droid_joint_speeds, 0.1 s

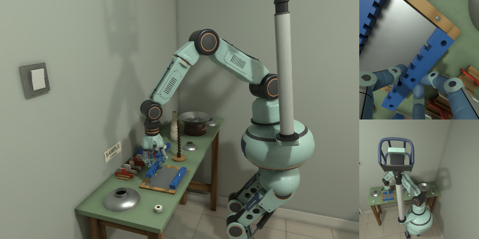R joints -32 44 92 -9 36 41, 447 289 60, 2 -1 -100, 100 -4 2, 17, tips 0 -29 147, 5 6 146, -11 5 144. Torso joints 265. Base. Camera 126 1280 634, 19 -92 -33, -98 -19 -2

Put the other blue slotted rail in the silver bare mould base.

[0.00, 0.05, -0.01, -0.01, -0.05, 0.01, 0.99, 0.000, 0.000, 0.000, 0.000, 0.000, 0.000, 0.000, 0.000, 0.000, 0.000, 0.000, 0.000, 0.00]
